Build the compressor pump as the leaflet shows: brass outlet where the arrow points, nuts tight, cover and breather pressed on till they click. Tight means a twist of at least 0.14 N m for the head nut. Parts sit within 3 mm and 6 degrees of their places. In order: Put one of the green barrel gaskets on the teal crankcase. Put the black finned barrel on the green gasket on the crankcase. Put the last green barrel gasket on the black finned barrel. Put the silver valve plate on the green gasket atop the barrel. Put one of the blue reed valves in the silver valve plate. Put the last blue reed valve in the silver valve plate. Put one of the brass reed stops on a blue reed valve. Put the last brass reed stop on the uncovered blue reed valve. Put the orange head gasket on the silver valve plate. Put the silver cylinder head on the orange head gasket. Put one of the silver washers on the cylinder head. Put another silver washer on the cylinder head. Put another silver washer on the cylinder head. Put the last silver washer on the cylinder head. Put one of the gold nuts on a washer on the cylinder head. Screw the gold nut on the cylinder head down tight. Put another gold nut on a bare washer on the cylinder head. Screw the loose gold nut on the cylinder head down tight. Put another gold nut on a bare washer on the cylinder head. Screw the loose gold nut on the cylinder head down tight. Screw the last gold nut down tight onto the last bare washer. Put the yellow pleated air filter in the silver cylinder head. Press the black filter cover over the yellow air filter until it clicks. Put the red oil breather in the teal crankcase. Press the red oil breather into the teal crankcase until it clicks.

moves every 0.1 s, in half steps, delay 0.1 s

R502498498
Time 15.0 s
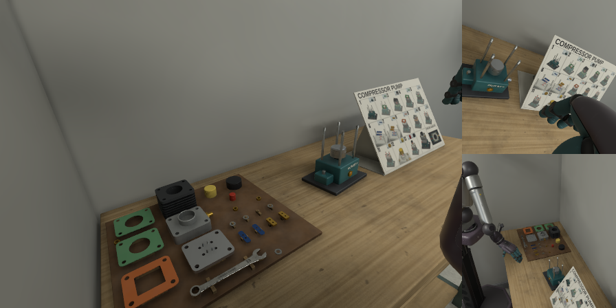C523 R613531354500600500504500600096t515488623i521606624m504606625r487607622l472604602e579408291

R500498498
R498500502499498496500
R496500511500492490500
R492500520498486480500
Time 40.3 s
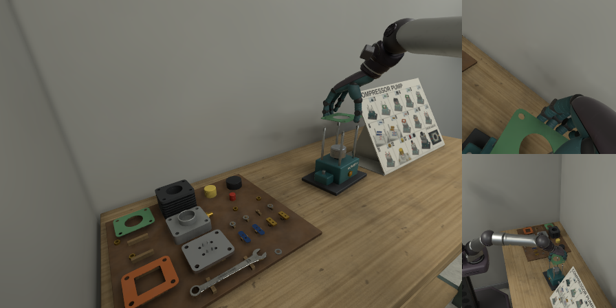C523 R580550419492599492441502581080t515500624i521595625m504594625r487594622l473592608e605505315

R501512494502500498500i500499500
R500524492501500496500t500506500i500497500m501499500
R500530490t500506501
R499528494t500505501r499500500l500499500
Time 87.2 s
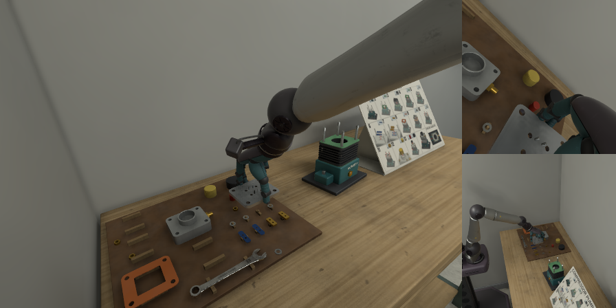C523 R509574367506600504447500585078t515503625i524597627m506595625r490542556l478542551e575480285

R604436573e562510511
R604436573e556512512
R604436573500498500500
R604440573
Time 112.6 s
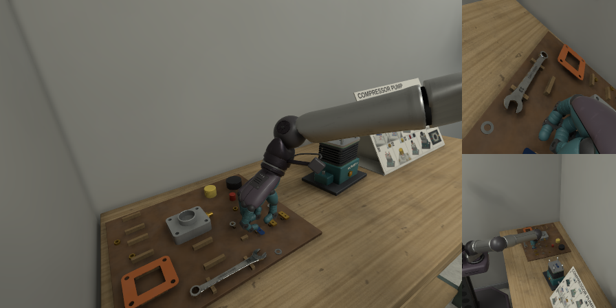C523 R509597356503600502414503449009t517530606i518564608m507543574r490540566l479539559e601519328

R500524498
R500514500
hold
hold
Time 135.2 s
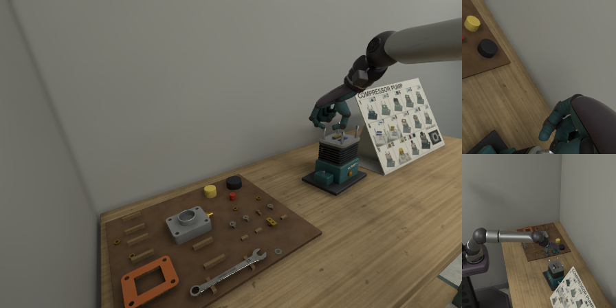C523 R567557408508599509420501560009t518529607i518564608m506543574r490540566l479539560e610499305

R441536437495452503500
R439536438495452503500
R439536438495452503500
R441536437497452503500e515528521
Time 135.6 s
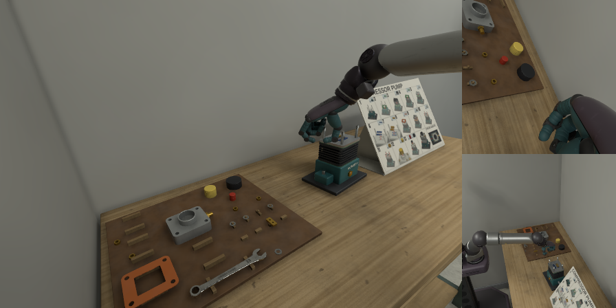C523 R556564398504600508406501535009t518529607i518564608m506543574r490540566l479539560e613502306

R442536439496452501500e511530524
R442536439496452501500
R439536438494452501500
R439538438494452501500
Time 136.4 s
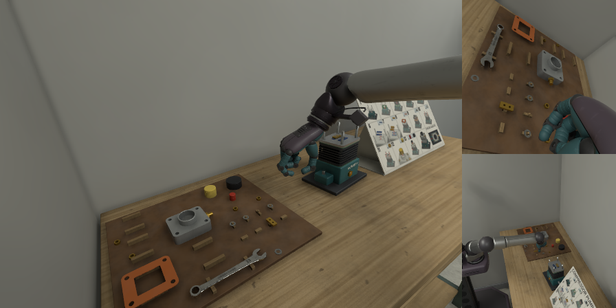C523 R535577378500600504402501479009t518529607i518564608m506543574r490540566l479539560e614511315

R439536438494452499500
R444534441496456499500
R460524458496468499500
hold
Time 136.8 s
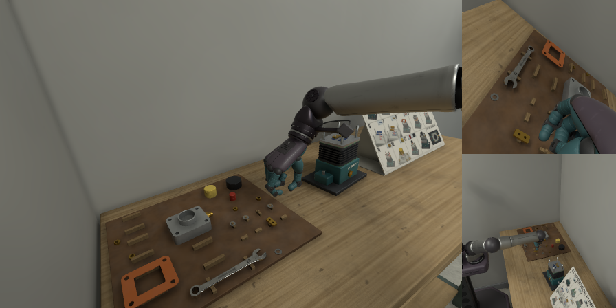C523 R525583368500600501412500453009t518529607i518564608m506543574r490540566l479539560e609515321

hold
hold
hold
R487514497
R474530492
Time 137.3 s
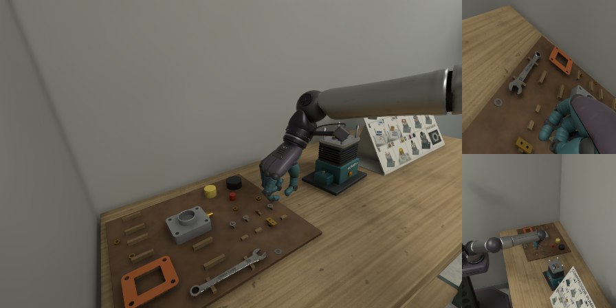C523 R524584367500600500414500449009t518529607i518564608m506543574r490540566l479539560e607516323

R462544488
R462546488
R471544490
R484542493
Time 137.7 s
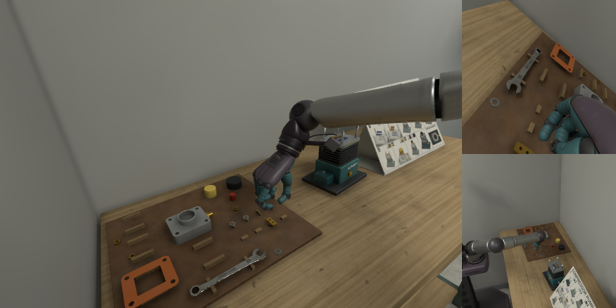C523 R518591365500600500414500449009t518529607i518564608m506543574r490540566l479539560e604519327

R493542495
R500540498
R500532498e505524511
R500524498e506520509
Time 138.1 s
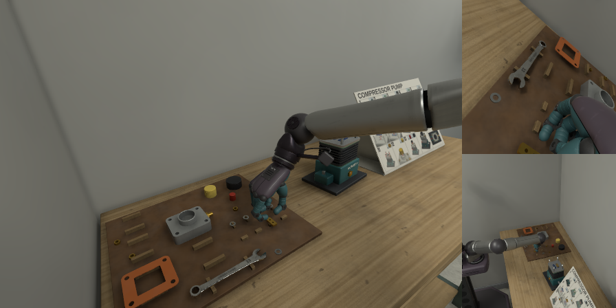C523 R516598365500600500414500449009t518529607i518564608m506543574r490540566l479539560e603521328

R500514498e503514505
Re500504502
hold
hold
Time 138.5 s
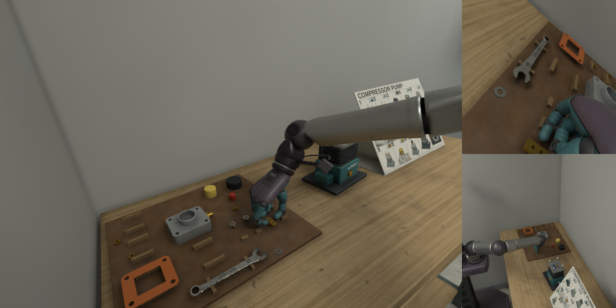C523 R516601365500600500414500449009t518529607i518564608m506543574r490540566l479539560e604524329

Rt500505500i501495500
hold
Ri501495500
Ri500495500
Rt500501500i500495500
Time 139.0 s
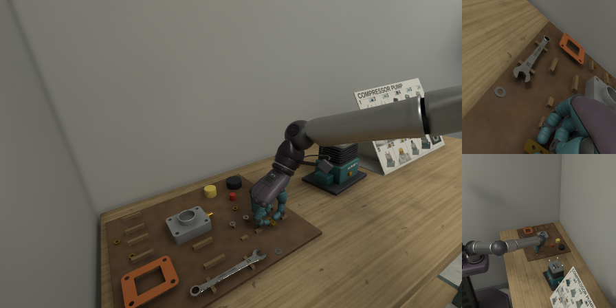C523 R516601365500600500414500449003t518534607i519560608m506543574r490540566l479539560e604524329

Rt500499500i500499500
Rt500500498i500498498m500500499r500500499l500500499
Rt500503497i501496497m500500497r500500497l500500497
Rl501500497
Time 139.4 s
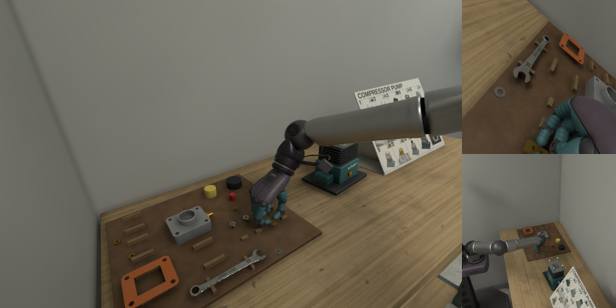C523 R516601365500600500414500449002t518533606i518557608m506543574r490540565l478539559e604524329

R502492498t500504498i501495498m500500497r500500497
R502486498m500500497r500500497l501501498
R502476498m500500497l501501498
R500472498t500504498m500500497r500500497l500500498
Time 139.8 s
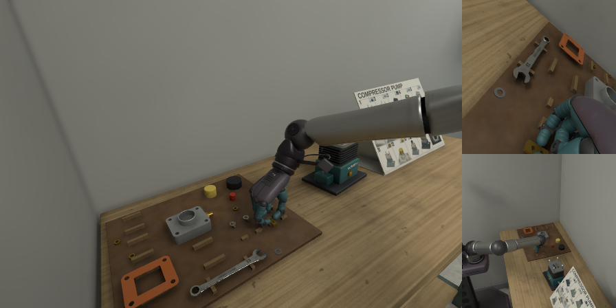C523 R516600365500600500414500449002t518534606i519557608m506543570r490540562l479540556e604524329

R500476500m500500497l500500498
Rm500500497r500501497l500500498
hold
Rm500501497r500501498l500501498
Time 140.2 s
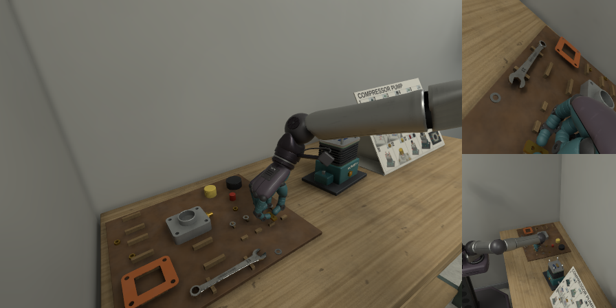C523 R516597365500600500414500449002t518534606i519557608m506543566r490540558l478540553e604522328

hold
hold
R522478516502514502500m500501499r500501499l500501499
R544456533502528502500
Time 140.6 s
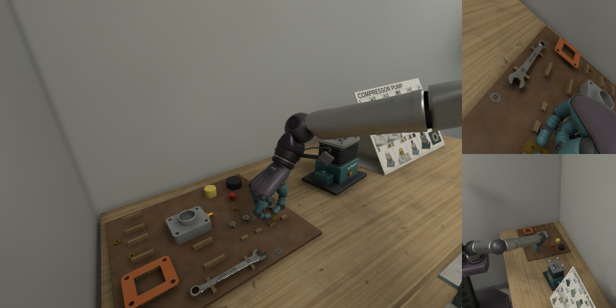C523 R516597365500600500414500449002t518534606i519557608m506544563r490541557l478541552e604522328

R566438549504540501500
R571432552502544502500r500502499
R574432555502546502500
R574430555502548502500
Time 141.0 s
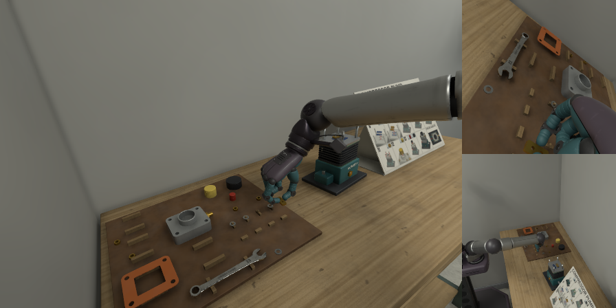C523 R525588372500600502406500467003t518534606i519557608m506545563r490542556l478542551e610516322

R574430555504548501500
R574430555504548501500
R572430556504548499500
R572430556504548499500
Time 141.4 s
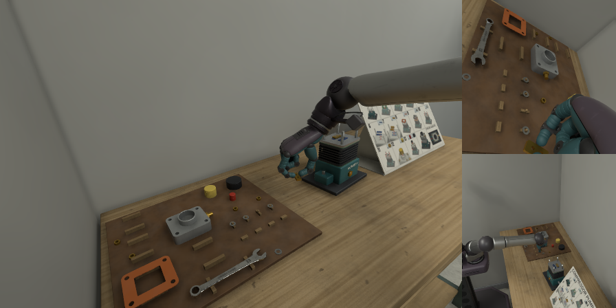C523 R538577381499600503400500494003t518534606i519557608m506545563r490543555l478542551e614509313

R572430556504548499500
R574434555504548499500
R574440555504546499500e498476474
R572446556504546499500e495480479
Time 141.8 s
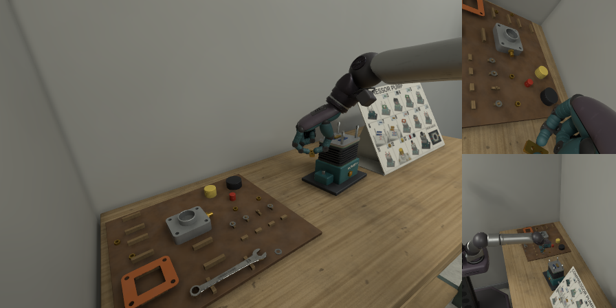C523 R550565391501600505403500522003t518534607i519557608m506545563r490543555l478542551e615503307

R572456556503548497500e495484485
R572464556503548497500e489484488
R572472556503548497500
R572478556503546497500
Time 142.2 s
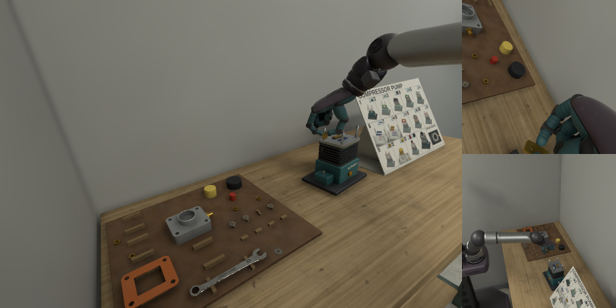C523 R563557401503600506413500549003t518534607i519557608m506545563r490543555l478542551e614500304

R572486556503546497500
R572492556503546497500
R569498552503544497500
R559502544503540497500
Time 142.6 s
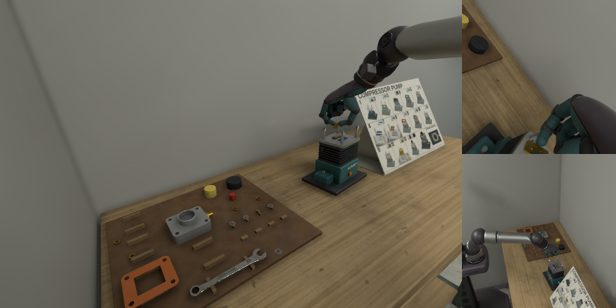C523 R575555411506600506429500570003t518534607i519557608m506545563r490543555l478542551e611499304

R539502530503526497500
hold
hold
hold
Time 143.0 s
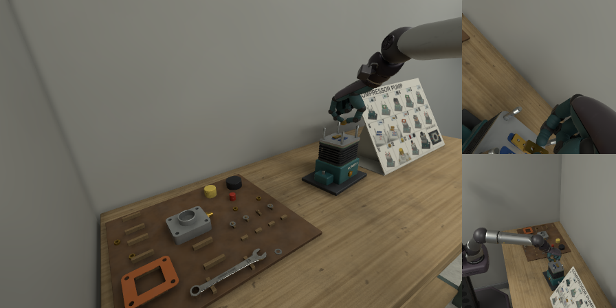C523 R583555417509599506443500582003t518534607i519557608m506545563r490543555l478542551e609499306

hold
hold
R501508496495506505500
R501520496490508510500
R501536496490508512500
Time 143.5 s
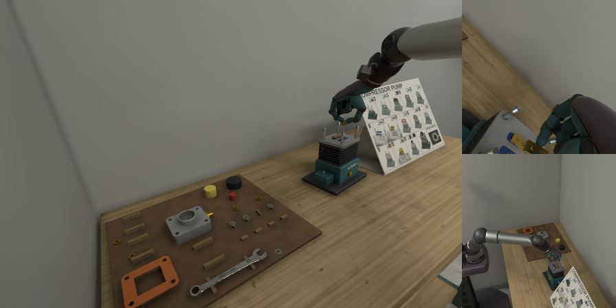C523 R583556417508600505444500583003t518534607i519557608m506545563r490543555l478542551e609499306

R500546498
R500546498
R500540498
R500530498
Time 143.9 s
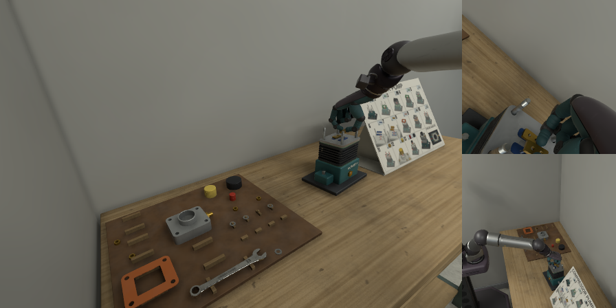C523 R583563417503600502446500584003t518534607i519557608m506545563r490543555l478542551e611501308

R499522496
hold
R499504496
hold
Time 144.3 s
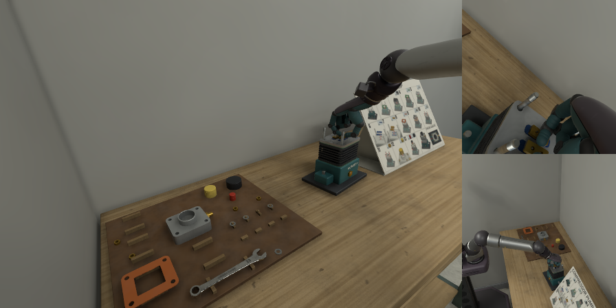C523 R583567417503600502446500584003t518534606i519557608m506545563r490543555l478542551e611502308

hold
hold
Rt500502499i500497499
Rt500499500i500499500
Rt500498500i500502500
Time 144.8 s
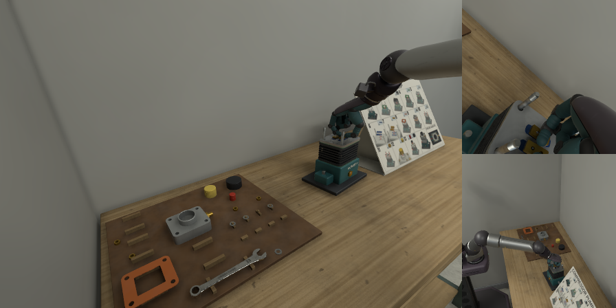C523 R583567417503600502446500584003t518534607i518557608m506545563r490543555l478542551e611502308

Rt500495502i500505500
Rt500497500i499507500m500500501
Rm500499505r500499502l500499501
Rm500499506r500498506l501498505
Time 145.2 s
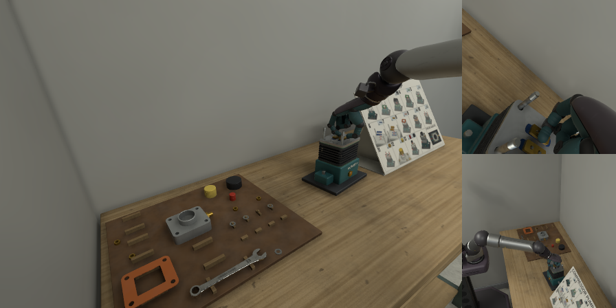C523 R583567417503600502446500584009t518530607i518563608m506545563r490543556l478542551e611502308

Rm500500506r500498504l501499504
Rm500500506r500498506l501499506
Rm500499505r500499505
Rm500500502r500499505l500499503
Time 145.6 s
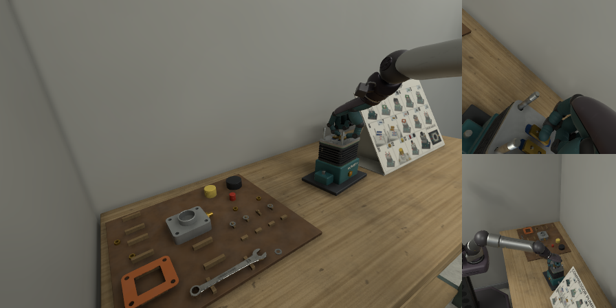C523 R583567417503600502446500584010t518530606i517564608m506544572r490540562l479540557e611502308

Rm500500502r500500502
Rr500500501l500500501
hold
R500496498
R500484498
R500470498
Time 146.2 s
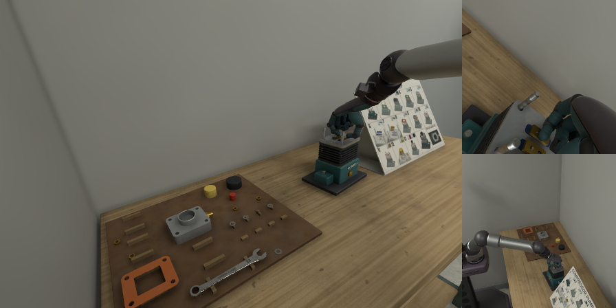C523 R583567417503600502446500584009t518530606i517565608m506544574r490540566l478539559e611502308

R500458498
R500452498
R499450496
R494450493e494492493
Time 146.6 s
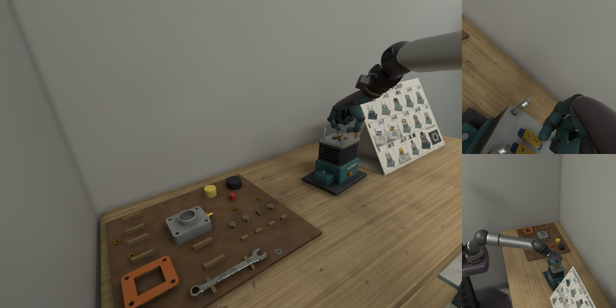C523 R583561417503600502446500584009t518530606i517565608m506544574r490540566l478539559e610501307

R472450477e488480482
R446456459e481466467
R417472438e469452454
R398490426e464448447
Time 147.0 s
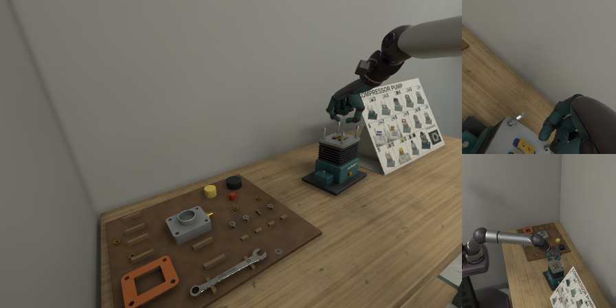C523 R580554415503600502446500584009t518530606i517565608m506544574r490540566l478539559e608498305

R391506422e460450447
R388516420e456454450
R390520420498502500500e455460453
R390522418
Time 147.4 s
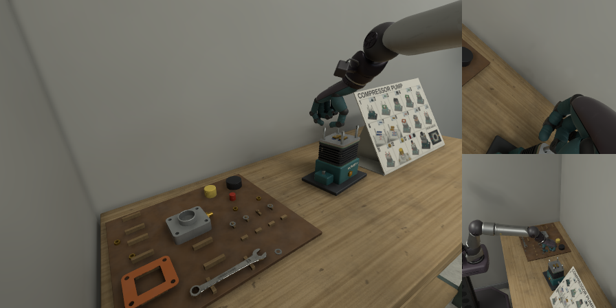C523 R562553402503600502446500584009t518530606i517565608m506544574r490540566l478539559e602489296

R390522418
R388522418500500502500
R390522420
R390522420
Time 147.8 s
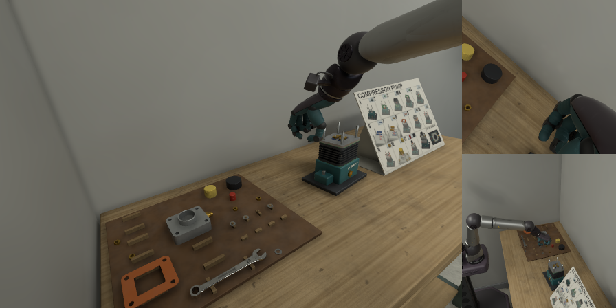C523 R540558388503600501447501585009t518530606i517565608m506544574r490540566l478539559e591482287

R390522420
R390522420
R392522419498502502500
R392522419
